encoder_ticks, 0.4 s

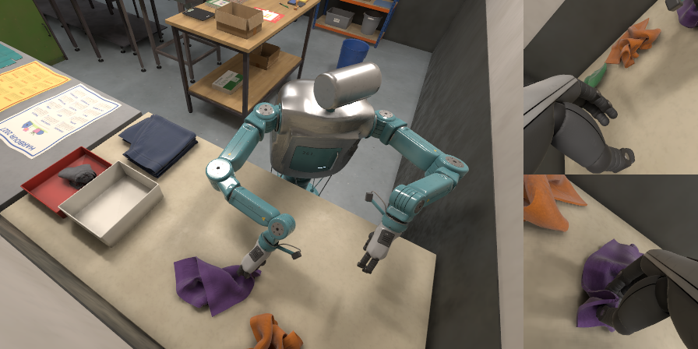R joints 94 35 -79 88 41 -103 101, 648 -274 823, 2 -3 -100, 57 -82 4, 4, tips 15 40 122, 20 58 125, 4 60 124. L joints 113 28 -82 89 76 -70 35, 635 71 952, 0 0 -100, -88 47 0, 46, tips 15 -17 124, 21 -77 125, 4 -77 125. Torso joints 155. Base. Camera 900 -304 1684, -61 6 -79, 1 100 7
3115,2450,1152,3053,2519,873,3195,4,15,40,122,20,58,125,4,60,124,3339,2371,1111,3060,2908,1247,2451,46,15,-17,124,21,-77,125,4,-77,125,155,0,0,2048

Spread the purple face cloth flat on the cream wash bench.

3125,2464,1143,3117,2497,850,3193,0,18,53,117,20,49,121,4,55,122,3338,2371,1111,3060,2908,1247,2450,45,15,-17,124,21,-77,125,4,-78,125,155,0,0,2048
